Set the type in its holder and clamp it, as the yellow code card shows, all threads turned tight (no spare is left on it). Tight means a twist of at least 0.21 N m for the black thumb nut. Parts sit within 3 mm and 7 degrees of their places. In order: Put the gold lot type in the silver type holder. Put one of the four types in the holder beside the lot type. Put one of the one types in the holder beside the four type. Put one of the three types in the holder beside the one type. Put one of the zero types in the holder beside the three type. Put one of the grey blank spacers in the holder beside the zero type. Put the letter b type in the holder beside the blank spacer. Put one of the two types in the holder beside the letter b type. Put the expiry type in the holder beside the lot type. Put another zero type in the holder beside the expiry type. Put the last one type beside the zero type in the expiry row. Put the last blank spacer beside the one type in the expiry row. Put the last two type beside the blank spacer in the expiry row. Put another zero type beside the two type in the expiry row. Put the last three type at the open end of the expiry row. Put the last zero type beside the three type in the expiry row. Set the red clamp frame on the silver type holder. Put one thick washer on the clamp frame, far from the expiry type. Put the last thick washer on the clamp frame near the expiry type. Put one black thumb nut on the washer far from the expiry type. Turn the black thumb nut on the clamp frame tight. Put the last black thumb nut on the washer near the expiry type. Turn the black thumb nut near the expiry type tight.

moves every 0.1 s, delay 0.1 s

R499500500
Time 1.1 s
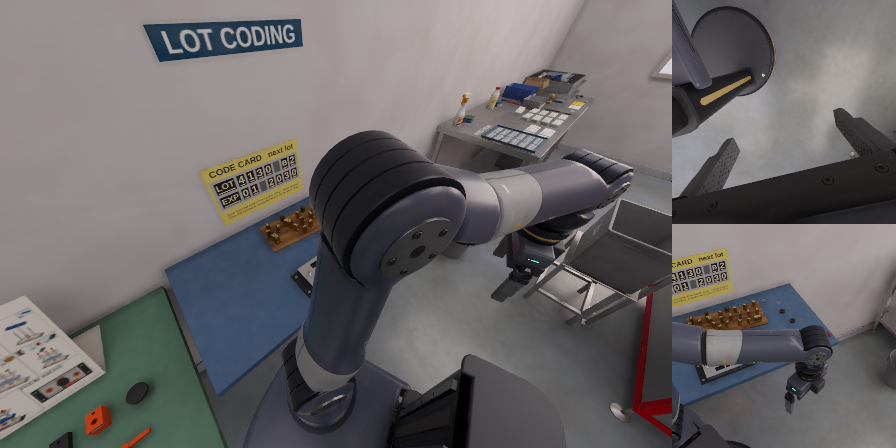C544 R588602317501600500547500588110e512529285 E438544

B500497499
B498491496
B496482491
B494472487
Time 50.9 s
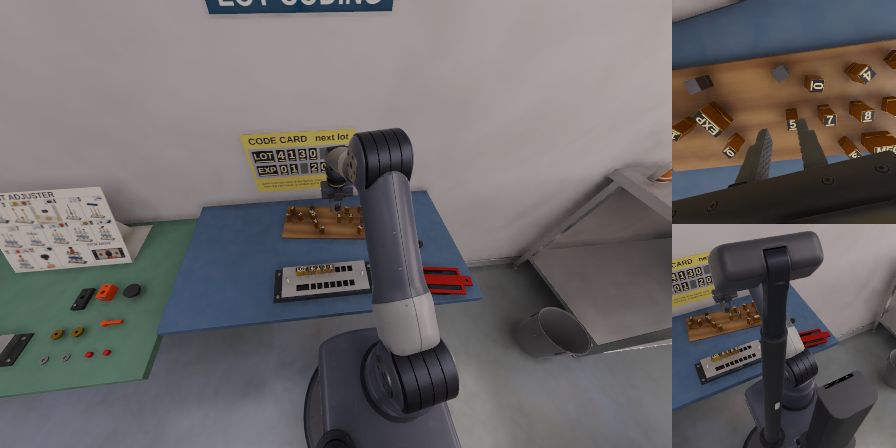C550 R503659401500600500599500516030e521556332 E494550

R503503530501475500500
R501500515501487500500
R501499504501496500500
hold
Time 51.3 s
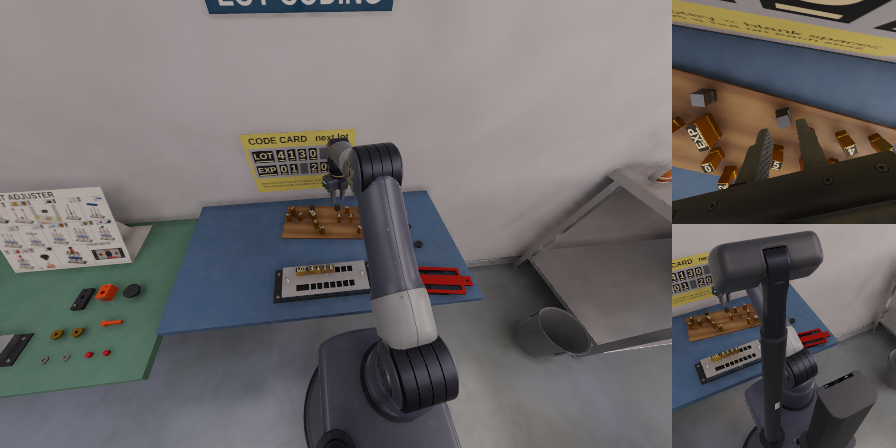C550 R504661416500600500584500554030e521568341 E494550

hold
hold
hold
R500499499
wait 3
R500513499500501500500
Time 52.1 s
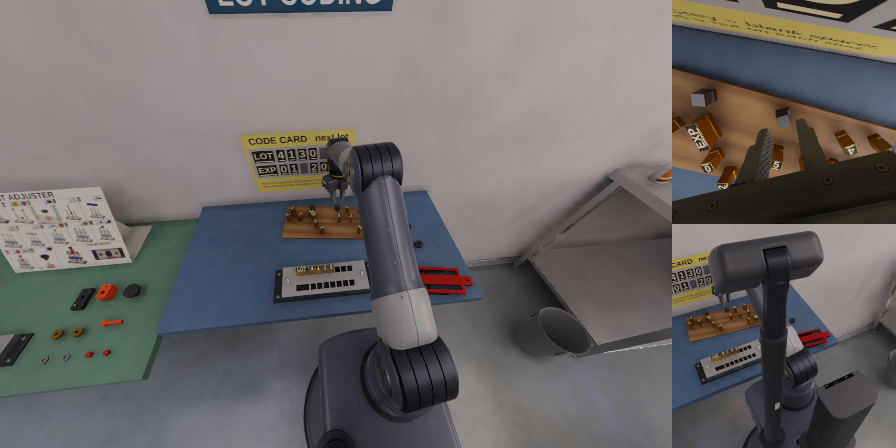C550 R504660416500600500585500553030e521567340 E494550

R500525499500502500500
R500523499
R501513499
R501506499
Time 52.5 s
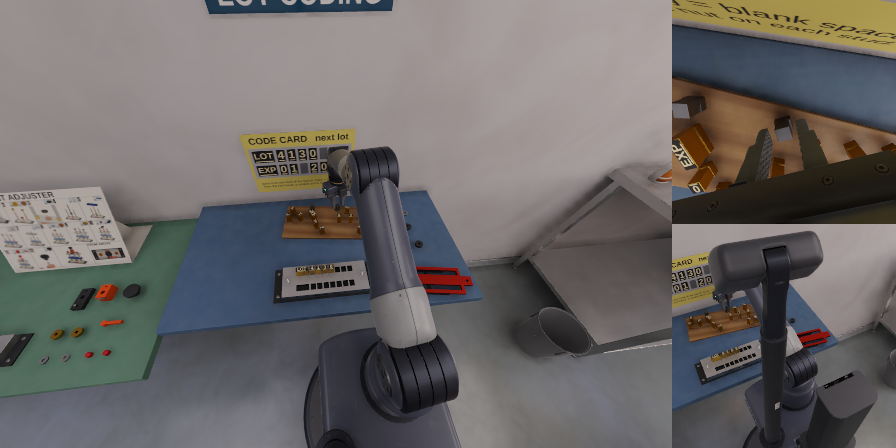C550 R504669416500600500585500552030e521571342 E494550

hold
hold
R501499499500500500470
hold
hold
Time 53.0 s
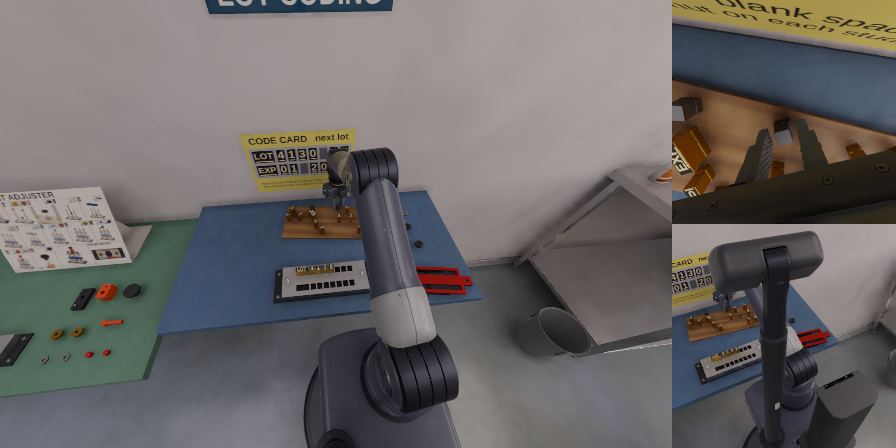C550 R504670416500600500585500552030e521572343 E494550

hold
hold
hold
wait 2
R500490500
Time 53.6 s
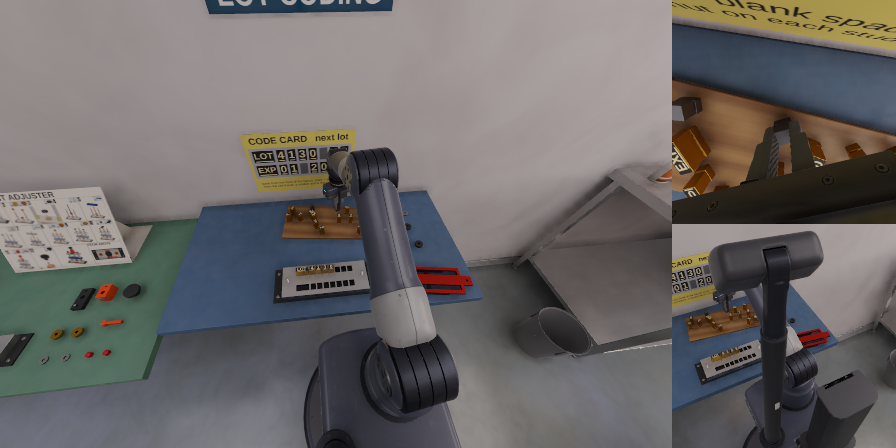C550 R504670416500600500585500552015e521572343 E494550

R500479500
R500471499
R501471496500499500500
R501479485500494500500
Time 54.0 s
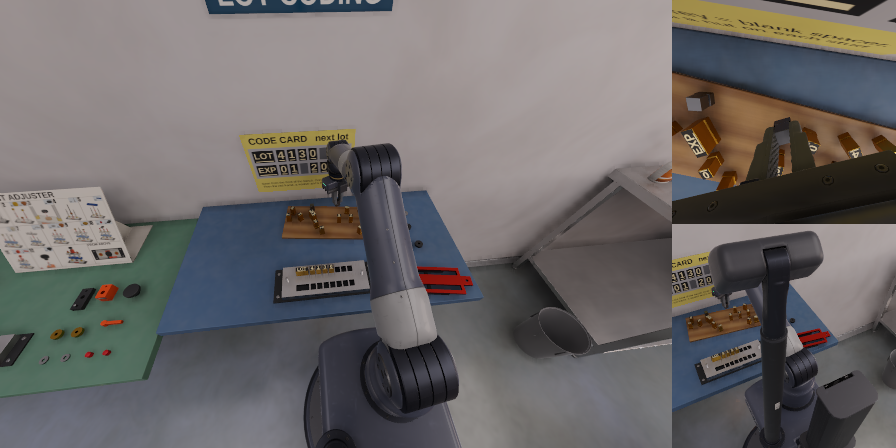C550 R504661416500600500585500552015e521568341 E494550

R501487472500487500500
R500491457500481500500
R500492447500477500500
R500493442500475500500
